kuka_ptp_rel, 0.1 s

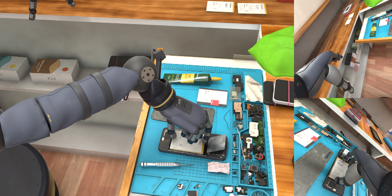R joints 15 47 -14 78 19 -63 57, 539 -544 690, 1 1 -100, 67 -74 0, 40, tips 15 9 124, 15 82 126, 6 46 63, -10 43 56, -22 41 51. L joints 32 -8 -54 112 -10 -115 50, 435 -73 866, 0 0 -100, -100 0 0, 96, tips 15 12 123, 21 -106 124, 4 -106 125, -13 -107 122, -28 -104 102. Torso joints 630. Camera 177 -951 1338, 38 62 -69, 82 -57 -6

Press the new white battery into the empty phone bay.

R: PTP_REL {A1 -0.05, A2 -0.09, A3 -0.03, A4 -0.12, A5 -0.09, A6 0.15, A7 0.04}
R: GRIP(25.2)
L: PTP_REL {A1 0.01, A2 -0.02, A3 0.00, A4 -0.05, A5 0.00, A6 0.02, A7 0.00}
